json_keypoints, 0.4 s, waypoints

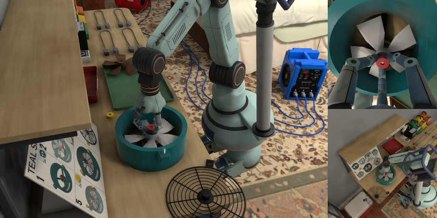R 358 233 88, -1 3 -100, 32 -95 -3, 22, tips 0 -18 146, 17 9 146, -17 9 147. Base. Camera 529 974 772, -22 -75 -62, -96 27 1
{"arm": {"points": [358.6, 229.0, 207.7, 351.0, 252.5, 88.4, 364.6, 212.9, 87.1], "thumb": [0.0, -18.4, 146.2], "index": [16.6, 9.1, 145.9], "middle": [-17.1, 9.4, 146.5]}, "base": [0.0, 0.0, 0.000]}

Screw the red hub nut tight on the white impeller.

{"arm": {"points": [354.6, 228.4, 208.6, 365.2, 243.0, 89.2, 350.2, 220.6, 88.2], "thumb": [0.0, -2.4, 138.2], "index": [-3.5, 1.3, 134.9], "middle": [2.9, -4.7, 133.5]}, "base": [-0.1, 0.2, 0.000]}
